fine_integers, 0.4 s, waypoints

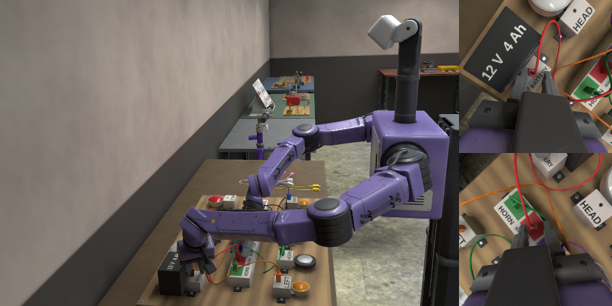R 534 208 74, 24 47 -85, 89 -46 0, 32. L 642 326 73, 21 -40 -89, -87 -50 2, 29. Base. Camera 275 1366 749, 22 -93 -29, -97 -22 -4
53357,20799,7407,-23626,-14415,-6768,3180,64187,32649,7253,24561,-14208,5739,2932,0,0,0

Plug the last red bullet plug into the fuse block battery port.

52627,19298,15539,-22540,-15228,-7910,3203,63316,28794,19376,24376,-12972,7690,3187,57,0,12
